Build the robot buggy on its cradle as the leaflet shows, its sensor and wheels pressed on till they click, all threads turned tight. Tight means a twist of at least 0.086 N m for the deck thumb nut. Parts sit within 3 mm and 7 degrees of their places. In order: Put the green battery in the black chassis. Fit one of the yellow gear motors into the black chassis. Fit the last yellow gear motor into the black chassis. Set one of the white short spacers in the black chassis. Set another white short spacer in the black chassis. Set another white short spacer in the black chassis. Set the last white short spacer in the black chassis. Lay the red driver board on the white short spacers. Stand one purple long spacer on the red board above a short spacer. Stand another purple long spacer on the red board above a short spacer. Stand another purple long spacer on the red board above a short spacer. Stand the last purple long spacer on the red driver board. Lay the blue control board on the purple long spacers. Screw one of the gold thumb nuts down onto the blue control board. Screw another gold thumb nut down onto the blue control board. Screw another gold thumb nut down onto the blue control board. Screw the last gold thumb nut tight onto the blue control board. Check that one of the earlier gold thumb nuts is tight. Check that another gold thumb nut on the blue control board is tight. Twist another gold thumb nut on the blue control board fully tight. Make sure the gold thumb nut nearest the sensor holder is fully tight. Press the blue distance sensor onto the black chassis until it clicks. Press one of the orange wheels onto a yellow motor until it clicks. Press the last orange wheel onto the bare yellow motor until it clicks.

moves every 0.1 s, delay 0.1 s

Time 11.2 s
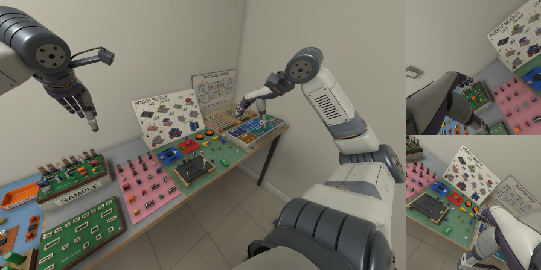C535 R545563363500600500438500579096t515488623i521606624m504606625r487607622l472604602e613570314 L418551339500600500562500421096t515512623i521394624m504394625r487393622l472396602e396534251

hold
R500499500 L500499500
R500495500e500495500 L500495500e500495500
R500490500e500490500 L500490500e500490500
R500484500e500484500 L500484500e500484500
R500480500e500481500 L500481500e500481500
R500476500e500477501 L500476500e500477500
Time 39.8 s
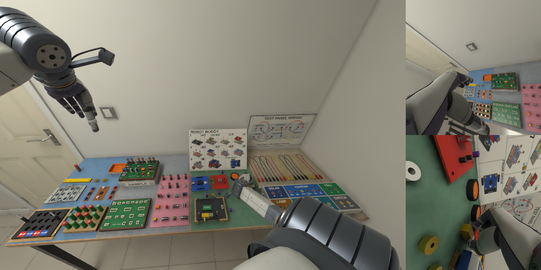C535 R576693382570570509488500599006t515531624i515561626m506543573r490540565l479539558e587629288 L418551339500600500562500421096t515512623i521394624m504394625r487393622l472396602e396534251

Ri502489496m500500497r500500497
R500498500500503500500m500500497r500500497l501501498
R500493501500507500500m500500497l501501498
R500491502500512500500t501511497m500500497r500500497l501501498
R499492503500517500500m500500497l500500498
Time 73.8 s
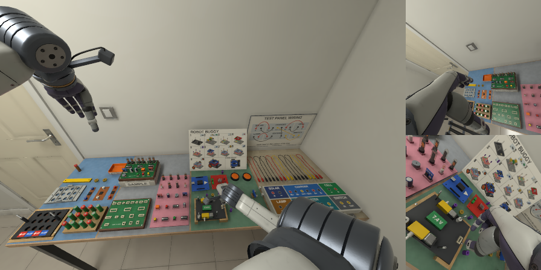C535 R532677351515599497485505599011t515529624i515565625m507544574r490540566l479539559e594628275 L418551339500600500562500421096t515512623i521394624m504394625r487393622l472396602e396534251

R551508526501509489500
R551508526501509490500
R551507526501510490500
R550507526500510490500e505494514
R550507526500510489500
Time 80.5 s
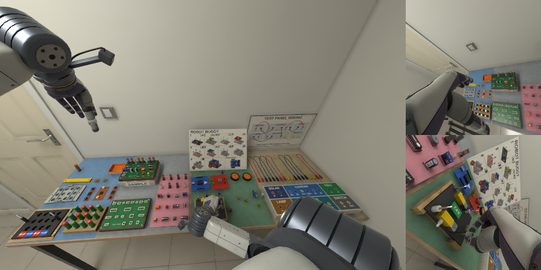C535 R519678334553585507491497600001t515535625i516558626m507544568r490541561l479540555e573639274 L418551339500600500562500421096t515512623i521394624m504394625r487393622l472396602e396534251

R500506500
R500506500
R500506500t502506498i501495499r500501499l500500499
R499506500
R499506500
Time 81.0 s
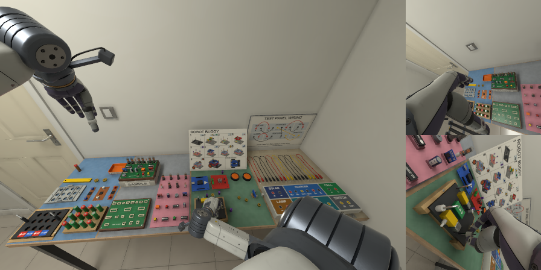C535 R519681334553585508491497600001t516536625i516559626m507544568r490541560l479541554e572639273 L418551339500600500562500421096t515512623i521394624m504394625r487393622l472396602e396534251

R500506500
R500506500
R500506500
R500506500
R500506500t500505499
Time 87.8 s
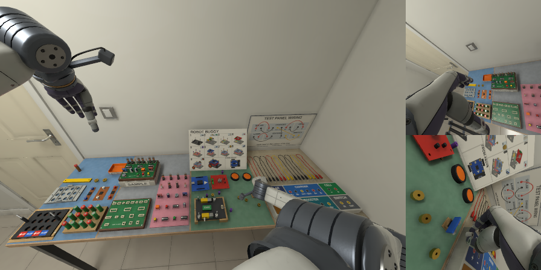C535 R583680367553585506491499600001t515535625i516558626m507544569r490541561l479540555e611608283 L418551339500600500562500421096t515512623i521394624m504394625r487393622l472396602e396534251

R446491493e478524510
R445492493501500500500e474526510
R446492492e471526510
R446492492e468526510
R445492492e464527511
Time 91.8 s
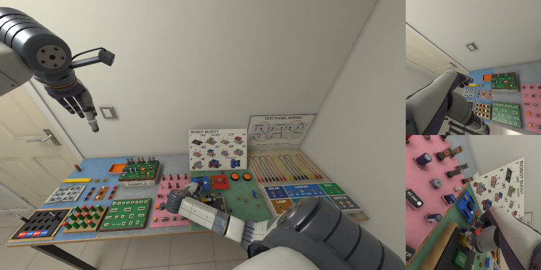C535 R494680353553584508491496600001t515535625i516558626m507544568r490541561l479540555e548640293 L418551339500600500562500421096t515512623i521394624m504394625r487393622l472396602e396534251

R500506500
R500506500
R500506500
R500506500
R500506500
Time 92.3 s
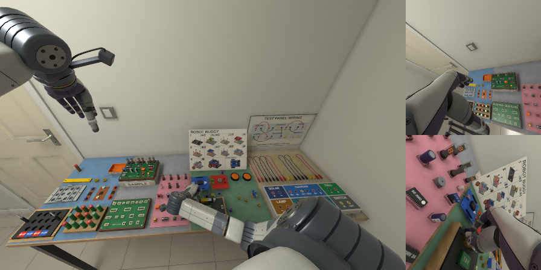C535 R494683353553584508491496600001t515535625i516558626m507544568r490541561l479540555e548640293 L418551339500600500562500421096t515512623i521394624m504394625r487393622l472396602e396534251

R500506500
R500506500
R500505500
hold
R499502500
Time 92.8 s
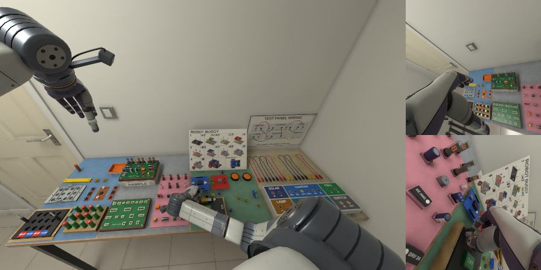C535 R494686353553584508491496600001t515535625i516558626m507544568r490541561l479540555e547640292 L418551339500600500562500421096t515512623i521394624m504394625r487393622l472396602e396534251

R499502500
R500502500t501503499i500497499
Rt501500500i500499500
Rt500498500i500502500
R500500500t500496500i500504500
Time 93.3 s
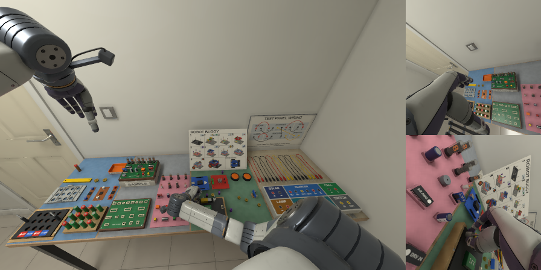C535 R494686353553584508491496600003t516534625i516559626m507544568r490541561l479540555e547640292 L418551339500600500562500421096t515512623i521394624m504394625r487393622l472396602e396534251

Rt499494499i499507499m500500502r500500501l500500501
Rt500496500i499505500r500499503l500499502
Rt500499500i499502500m500500502r500498503l500499504
Rm500500502r500499503l501499503
Rm500500502
Rm500500502r500500502l500500501
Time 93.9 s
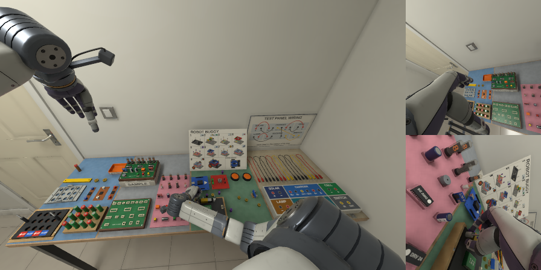C535 R494686353553584508491496600010t515530625i515565626m507544572r491540565l479539559e547640292 L418551339500600500562500421096t515512623i521394624m504394625r487393622l472396602e396534251

Rm500500502
hold
Rm499500502
R500498500
R502489501499500502500m500500501e506499504
R506481505499500505500t500495500i500504500e512498506
R517481517499500509500t500492500i500507500e524496507
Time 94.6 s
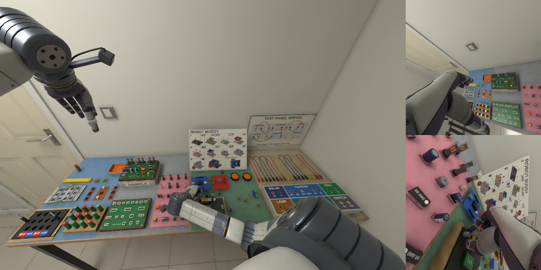C535 R495682354550586507491497600011t515529625i515565626m506544574r491540566l478539559e550639293 L418551339500600500562500421096t515512623i521394624m504394625r487393622l472396602e396534251

R529487528498500513500e535493507
R539494537498500516500
R542500541498500517500
R543503542498500517500
R543503542498499517500
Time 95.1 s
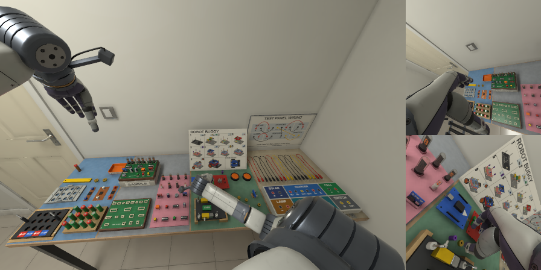C535 R512680372526597503492499600021t515522624i515571626m507544574r491540566l478539559e569634297 L418551339500600500562500421096t515512623i521394624m504394625r487393622l472396602e396534251

R541504541498499516500
R539505539498500516500
R530508529499500513500e520487506
R520510518500500509500e513491504
R509507508500500505500
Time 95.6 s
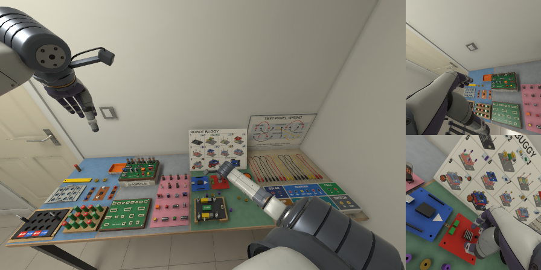C535 R528684389502600500491500600021t515522624i515571626m507544574r491540566l478539559e581628300 L418551339500600500562500421096t515512623i521394624m504394625r487393622l472396602e396534251

hold
hold
hold
R500501500
hold
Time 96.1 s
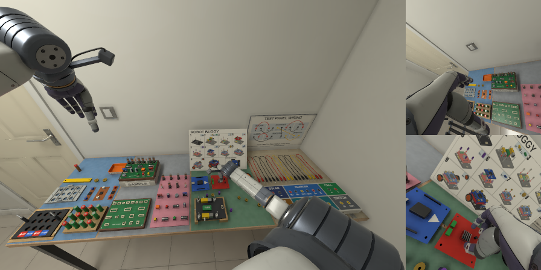C535 R529684390500600500491500600021t515522624i515571626m507544574r491540566l478539559e582627300 L418551339500600500562500421096t515512623i521394624m504394625r487393622l472396602e396534251

hold
R500503501
R500509502
R500515502
R500517501
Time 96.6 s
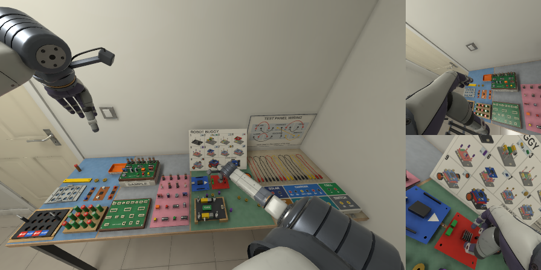C535 R529688391500600500491500600021t515522624i515571626m507544574r491540566l478539559e581628300 L418551339500600500562500421096t515512623i521394624m504394625r487393622l472396602e396534251

R500514500t500506500i500493500
R500508500
Rt500506500i500493500
R500501500t500505500i501492500
Rt500502500i501494500
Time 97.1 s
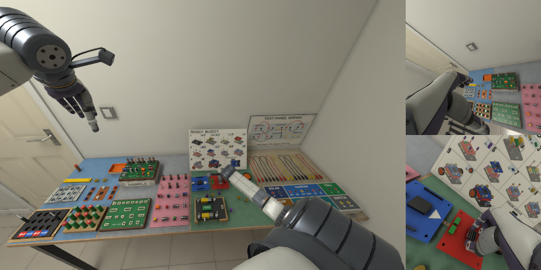C535 R529692391500600500491500600011t515528625i515564626m507544574r491540566l478539559e579629300 L418551339500600500562500421096t515512623i521394624m504394625r487393622l472396602e396534251

Rt500506498i501492497m500500499
Rt501513496i502487495m500500497r499500498l501501498
Rt502519494i503483493r500500497
Rm500500497r500500497l501500497
R500497500m500500497r500500497l500500498
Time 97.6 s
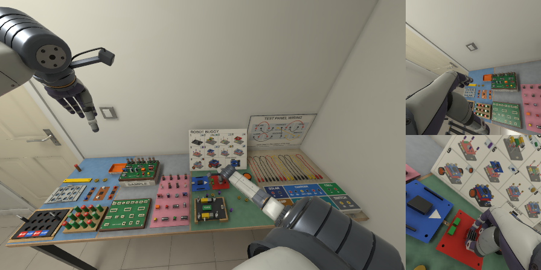C535 R529692391500600500491500600010t515528624i516562625m507544571r490540563l479540557e579629300 L418551339500600500562500421096t515512623i521394624m504394625r487393622l472396602e396534251

R500485500m500500497r500500497l500500498
R500471500m500500497r500500497l500500498
R497459494
R493455486m500500497r500501497l500501498
R487463473
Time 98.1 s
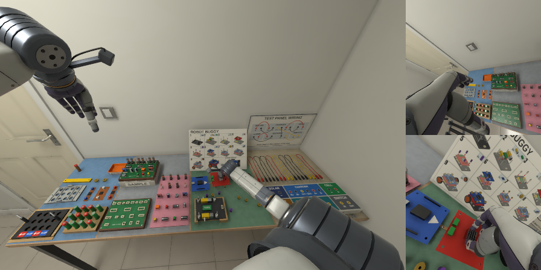C535 R527677388500600500491500600010t515529624i516562625m507544567r491540559l479540554e584627299 L418551339500600500562500421096t515512623i521394624m504394625r487393622l472396602e396534251

R481476461m500500497l500501498
R478488453m500500497r499501498l500501498
R476494451500501500500e499509478
R476497450
R475497449m500501499r500502499
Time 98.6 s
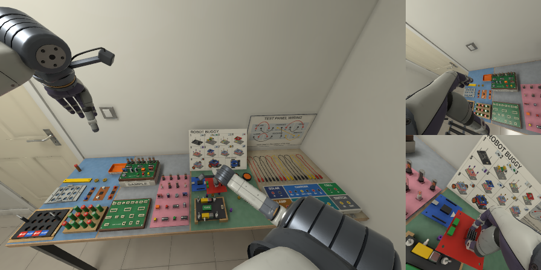C535 R517670365500600501492499600010t515529624i516562625m507544563r490541556l478541551e585630289 L418551339500600500562500421096t515512623i521394624m504394625r487393622l472396602e396534251

R476498450
R477500454
R483504465
R489508478t503518494
R495506490
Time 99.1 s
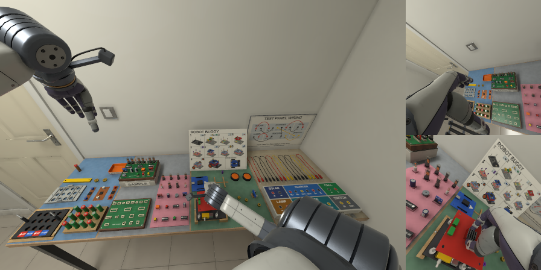C535 R507671345500600501492499600010t515529624i516562625m507545562r490543556l478541551e581635278 L418551339500600500562500421096t515512623i521394624m504394625r487393622l472396602e396534251

hold
hold
R500500500
R500500500
R501500500500501501500
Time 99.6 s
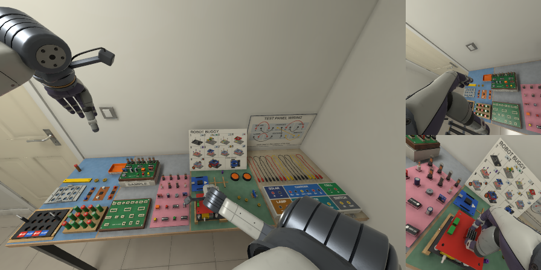C535 R507671344500600501492499600010t516529624i516562626m507545562r490543556l478541551e581635277 L418551339500600500562500421096t515512623i521394624m504394625r487393622l472396602e396534251

R502501501501501504500
R503501501502500505500e510496496
R502501500
R501502500
R500505500
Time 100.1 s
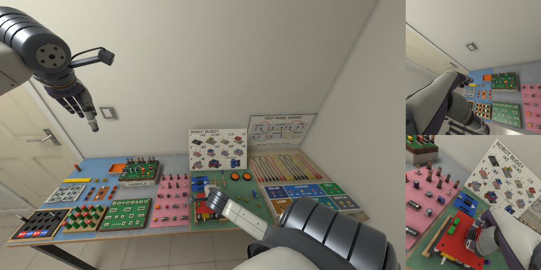C535 R507672344495600502492497600010t516529624i516562626m507545562r490543556l478541551e583634276 L418551339500600500562500421096t515512623i521394624m504394625r487393622l472396602e396534251

R499506500
R499504500
R500503500
R501503500
R500504499
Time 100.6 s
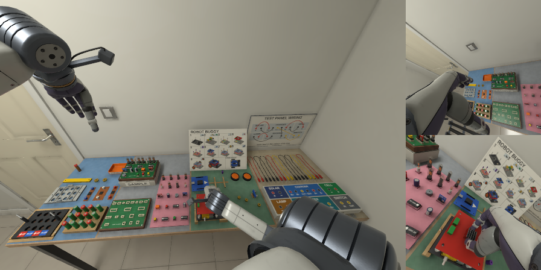C535 R508674344495600502492497600010t516529624i516562626m507545562r490543556l478541551e583634275 L418551339500600500562500421096t515512623i521394624m504394625r487393622l472396602e396534251

R500505500
R500506500
R500505500
R500505500
R500506500
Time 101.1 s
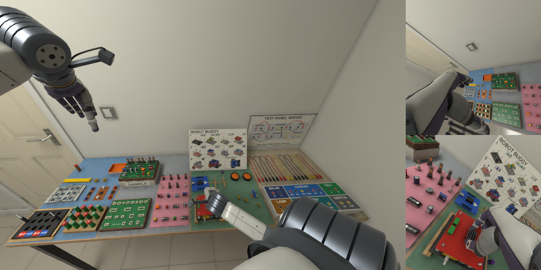C535 R508677344495600502492497600010t516529624i516562626m507545562r490543556l478541551e583634274 L418551339500600500562500421096t515512623i521394624m504394625r487393622l472396602e396534251

R500506500
R500505500
R500505500
R500506500
R500506500
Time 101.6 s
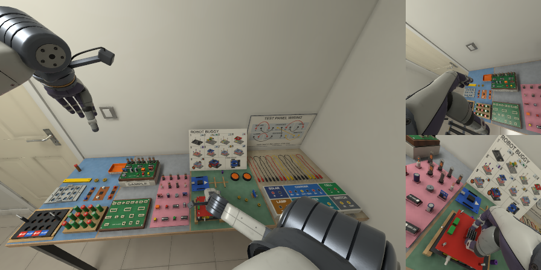C535 R508680344495600502492497600010t516529624i516562626m507545562r490543556l478541551e583635273 L418551339500600500562500421096t515512623i521394624m504394625r487393622l472396602e396534251

R500505500
R500504500
R500503500
R500502500t501509498i501491497
Rt500501500i500499500
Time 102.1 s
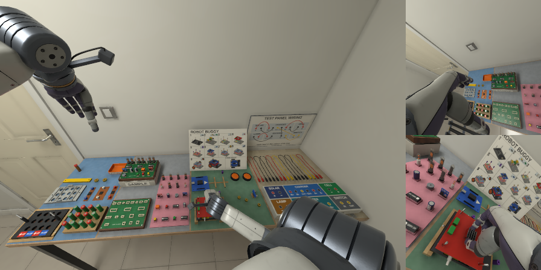C535 R508682344495600502492497600010t516529624i516563626m507545562r490543556l478541551e583635273 L418551339500600500562500421096t515512623i521394624m504394625r487393622l472396602e396534251

Rt500498500i500502500
R500501500t500496500i500504500
Rt500495500i500506500m500499503r500499502l500499501
Rt499494500i499505500m500499506r500497503l500499504
Rr500498506l500499503
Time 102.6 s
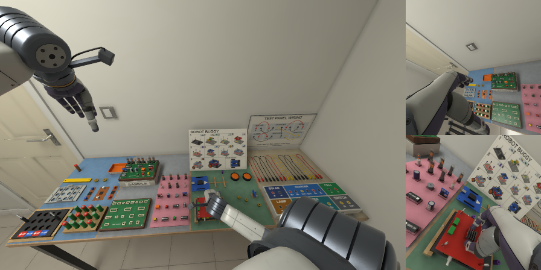C535 R508682344495600502492497600017t516525624i516569626m507544565r490541558l478541553e582635273 L418551339500600500562500421096t515512623i521394624m504394625r487393622l472396602e396534251

R500500500t499495501m500500506r500499504l501499505
Rt499496501m500500506l501499504
Rr500500502l501499504
Rt499498500r500500502l500500502
Rm499500501r500500502
Rt499499500r500500502l500500501
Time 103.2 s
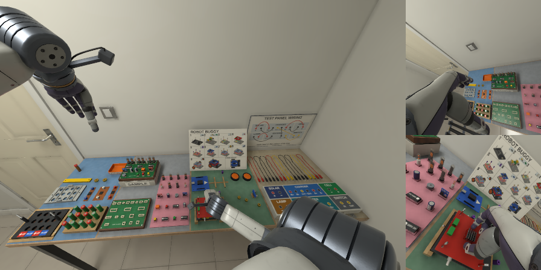C535 R507682344495600502493498600022t515521624i515570626m506544573r490540564l478539559e582635273 L418551339500600500562500421096t515512623i521394624m504394625r487393622l472396602e396534251

R501497500t499500500m500500501r500500502
R502487500m500500501r500500502
R509481500t500505500i500494500
R524484500500500499500
R540493499499499498500t501505500
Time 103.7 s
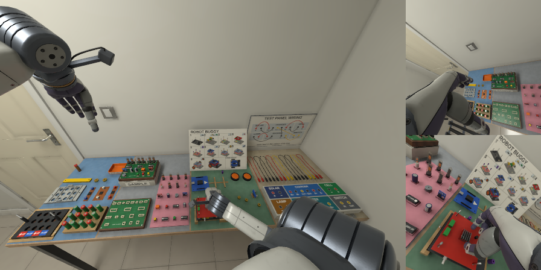C535 R512676344496600502493498600016t515524624i516566626m506544574r490540566l478539560e587633273 L418551339500600500562500421096t515512623i521394624m504394625r487393622l472396602e396534251

R550502500499499498500t500505500
R554510500499499498500t500504499i500496498e540470490
R552516500499500498500t500502500i499500500e535471489
R543519500499500498500t500501500e525477490
R528521500e512488492
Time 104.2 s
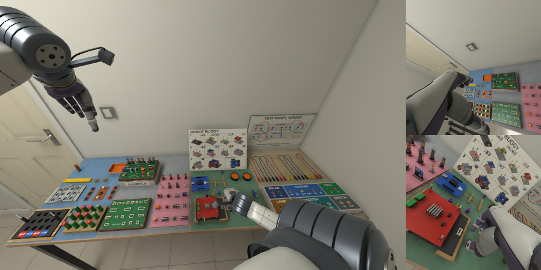C535 R537682344499600500491500600011t515528624i515564626m506544574r490540566l478539560e604619268 L418551339500600500562500421096t515512623i521394624m504394625r487393622l472396602e396534251

R514518500
R505511500
hold
hold
hold
R498505500500499499500
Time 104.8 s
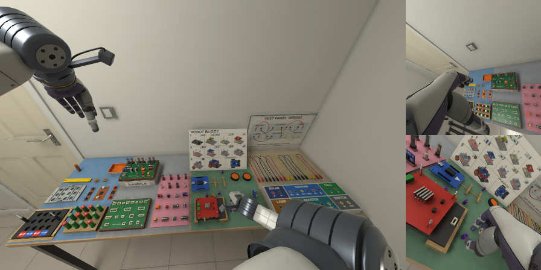C535 R541687344499600500491500600011t515529624i515565626m506544574r490540566l478539560e605618267 L418551339500600500562500421096t515512623i521394624m504394625r487393622l472396602e396534251

R497511500
R498514500
R499513500t500505500i501493500
R500509500
R500505500i501493499
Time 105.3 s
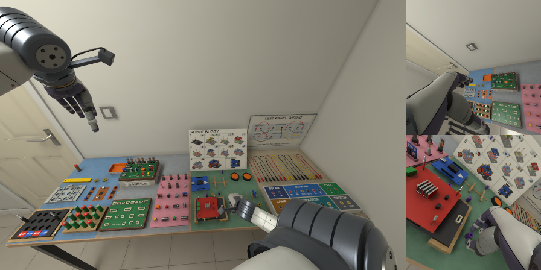C535 R540692344500600500490500600005t515532624i516560626m506544574r490540566l478539560e603621267 L418551339500600500562500421096t515512623i521394624m504394625r487393622l472396602e396534251

Rt500504500i501493500
Rt500501500i500498500
Rt500505499i501494498m500500498r500500498l500500499
R501501500m500500497r500500497l501500497
Rt500508498i501493498m500500497r500500497
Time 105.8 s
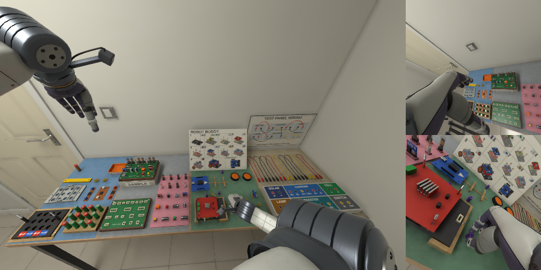C535 R540693344500600500490500600002t515533625i516557626m506544573r490540564l479539558e603621267 L418551339500600500562500421096t515512623i521394624m504394625r487393622l472396602e396534251

Rm500500497r500500497l501500497
Rt501507498m500500497
R499494500i501493498m500500497r500501498l500501498
R498483501
R492472504501498500500
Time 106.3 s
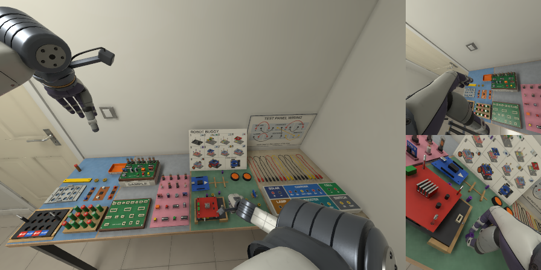C535 R540690344500600500490500600002t515534624i516557626m506544568r490541561l479540555e604620267 L418551339500600500562500421096t515512623i521394624m504394625r487393622l472396602e396534251

R483465509501496500500e505495519
R474465514501495500500e499499528
R467469517501493500500
R464475518501492500500
R465479518501492501500
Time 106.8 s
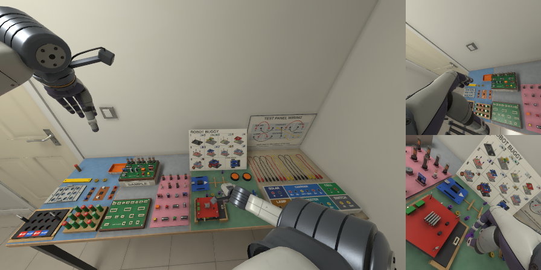C535 R527674351500600502480498598002t515534624i516557626m506544568r490541561l479540555e601621280 L418551339500600500562500421096t515512623i521394624m504394625r487393622l472396602e396534251

R472486515501494501500
R480495510500496501500
R489501505500498500500
hold
hold
